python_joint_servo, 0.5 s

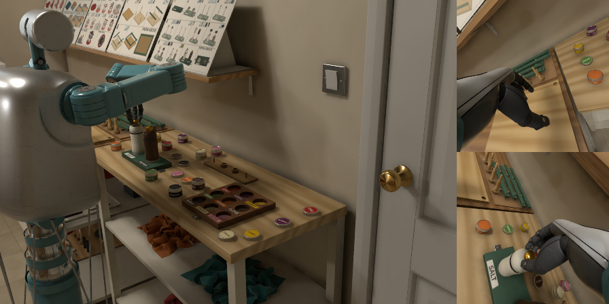R joints 105 8 -94 103 58 -77 80, 481 72 157, 0 0 -100, 94 34 0, 22, tips 15 25 124, 24 61 126, 7 62 126. L joints 6 65 25 128 65 -87 33, 428 400 174, 1 -10 -100, -99 -10 0, 43, tips 15 -7 125, 15 -86 125, 6 -44 74. Torso joints 266. Base. Camera -679 -1354 656, 73 60 -34, 63 -78 -4
right.servo_j([1.827, 0.145, -1.639, 1.793, 1.016, -1.352, 1.391])
right.gripper.move(0.022)
right.move_thumb(0.015, 0.025, 0.124)
right.move_index(0.024, 0.061, 0.126)
right.move_middle(0.007, 0.062, 0.126)
left.servo_j([0.104, 1.135, 0.429, 2.242, 1.128, -1.521, 0.580])
left.gripper.move(0.043)
left.move_thumb(0.015, -0.007, 0.125)
left.move_index(0.015, -0.086, 0.125)
left.move_middle(0.006, -0.044, 0.074)
torso.move(0.266)
base.move(0.000, 0.000, 0.000)

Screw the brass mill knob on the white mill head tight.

right.servo_j([1.824, 0.117, -1.641, 1.780, 1.004, -1.408, 1.474])
right.gripper.move(0.014)
right.move_thumb(0.015, 0.029, 0.123)
right.move_index(0.024, 0.051, 0.126)
right.move_middle(0.006, 0.060, 0.125)
left.servo_j([0.104, 1.134, 0.430, 2.242, 1.128, -1.521, 0.580])
left.move_middle(0.006, -0.044, 0.075)
